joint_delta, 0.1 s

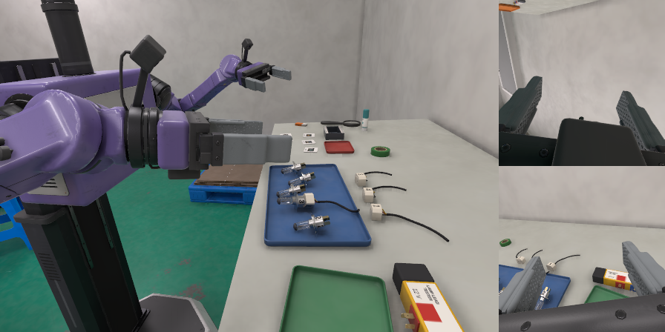R joints 146 101 44 139 48 32 22, 511 -246 278, 88 44 -16, 46 -89 7, 94. L joints 147 120 53 138 94 47 -44, 455 284 289, 77 -62 -15, 64 74 20, 94. Torso joints 660. Camera 571 -573 382, -22 90 -38, 97 21 -7

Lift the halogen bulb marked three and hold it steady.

R500500500500500500500484 L500500500500500500500490
